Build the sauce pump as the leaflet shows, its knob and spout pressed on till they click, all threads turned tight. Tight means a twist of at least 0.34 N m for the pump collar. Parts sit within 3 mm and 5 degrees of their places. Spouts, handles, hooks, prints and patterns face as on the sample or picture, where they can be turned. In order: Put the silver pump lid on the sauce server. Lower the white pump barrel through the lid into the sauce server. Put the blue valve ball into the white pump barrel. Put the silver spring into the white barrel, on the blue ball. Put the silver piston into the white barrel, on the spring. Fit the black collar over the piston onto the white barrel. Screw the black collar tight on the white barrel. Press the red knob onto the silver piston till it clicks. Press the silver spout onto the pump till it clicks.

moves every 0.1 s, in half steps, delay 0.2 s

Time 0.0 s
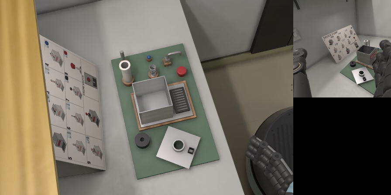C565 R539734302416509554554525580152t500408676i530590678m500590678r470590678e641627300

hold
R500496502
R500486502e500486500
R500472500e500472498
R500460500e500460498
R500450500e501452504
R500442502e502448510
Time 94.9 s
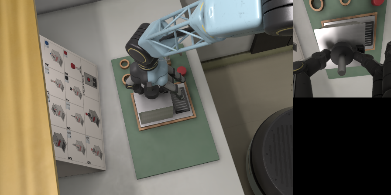C565 R482784387499600501600501502046t500464676i530604673m500533678r470595676e552629351

R500498502i500500501m500501500r500502499
R500496502t500496500i500503498m500506500r500505498
R500492500t500491500i500511492m500510500r500517491
R500484500t500489500i500516488m500512500r500520488
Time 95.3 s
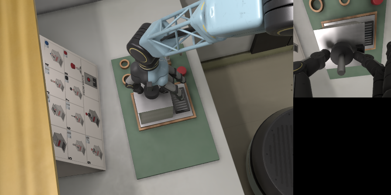C565 R482784387498600501600502500050t500462675i530604673m500535678r470595676e552629351

R502478502t500494500m500507500r500519488
R512472512501496504500i500511491m500502500r500514490
R523468526502492508500m500499500r500510493
R537472542505486515500i500505496r500506495
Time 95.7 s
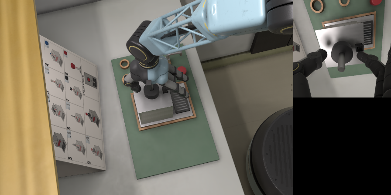C565 R482781387498600501600502499069t500453675i530613667m500545678r470614665e553627350

R543480553508478521500
R547490554513476524500i500512489r500502498
R545494554515476524500i500510491
R544500546518478521500i500509492
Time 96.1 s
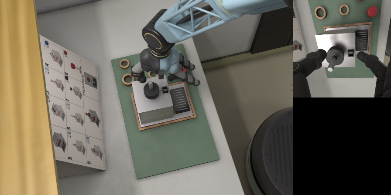C565 R489776395488599504599512509068t500453675i530615665m500545678r470622659e558615358

R539504545520480519500i500503497
R539512541521480516500i500503497
R539518543525480515500i500503497e504500583
R537528542527480513500i500503497
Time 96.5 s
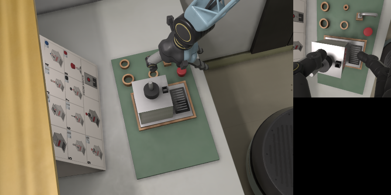C565 R497776405472595513593524527068t500453675i530621661m500545678r470623659e564606377

R533536534529480513500i500503497
R528546531533482510500
R526552528534484508500i500503497
R522554518536486505500
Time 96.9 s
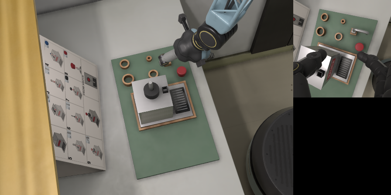C565 R504781414460588525585526545068t500453675i530618663m500545678r470623659e562608391

R517556515537486503500i500505496
R512560512539488501500
R510562508538490499500
R507562505538490497500i500505496e455608393
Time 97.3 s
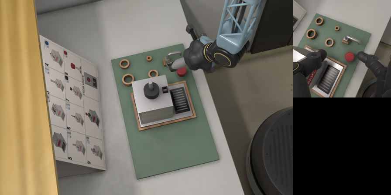C565 R509791419453578540578516560068t500453675i530616664m500545678r470623659e552622383

R505564503536492495500i500504496e464612391
R502560502528494497500
R502550500516498497500i500504496
R500532502i500503497
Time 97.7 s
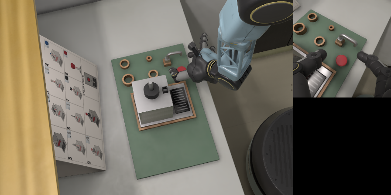C565 R510804421450567555573498568068t500453675i530622660m500545678r470623659e543643364

R500514502502502500500
hold
Ri500503497
R500500500
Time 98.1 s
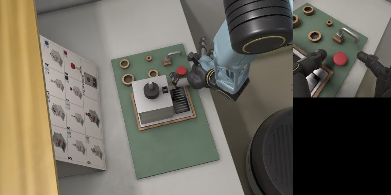C565 R510811421451564559572492569068t500453675i530620661m500545678r470623659e540653358

R500504500t500503500i500505495m500497500r500502498
R500510500t500507500m500493500
R500520498t500510500m500490500
R500528500t500512500m500488500
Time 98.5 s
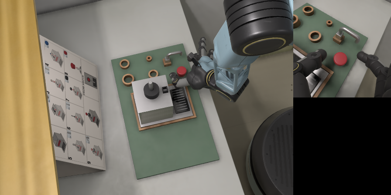C565 R510811421451564559572492568068t500453675i530619662m500544678r470623659e540653358

R500530500t500511500m500488500
R500526500t500511500m500488500
R500516498m500498500
R500506500t500508499i500504497m500488497r500501499
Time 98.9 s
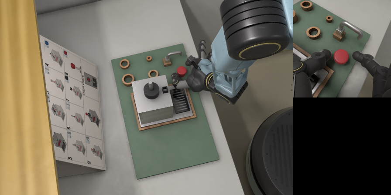C565 R510816421451564560572492568044t500464676i530619662m500532678r470622659e539658358

Rt500518494i500501499m500472489r500498501
Rt500527489i500497502m500456478r500495504
Rt500530487i500492506m500456477r500493506
R500492500t500531487i500492506m500456477r500494504
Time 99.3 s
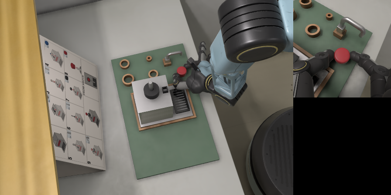C565 R510818421451564559572492568030t500471675i530621660m500525677r470620661e539660358

R500478500i500492506r500495503
R498452498500494500500i500492505r500496503
R495422493500486500500t500530487i500492505r500493505e520426500
R489400486500476500500i500492505r500493504e529404502
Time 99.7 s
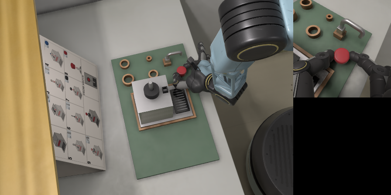C565 R510816421451564559572492568028t500472675i530612667m500524677r470611668e539658358

R483392475500470500500i500492505m500457478r500499501e536396507
R475394466500466500500e541396512
R468398459500464500500t500529488i500496502r500499500e547398511
R463402454500462500500r500499500
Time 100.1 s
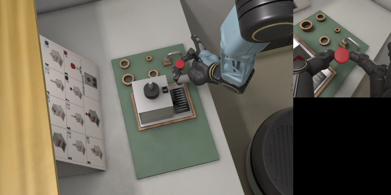C565 R508798417443564552561492579028t500472675i530603673m500524677r470604673e545640359

R457406447500464502500
R454412444500464502500i500498500r500496502
R452416440500464500500
R449422439498464500500i500497501r500494503e551430519
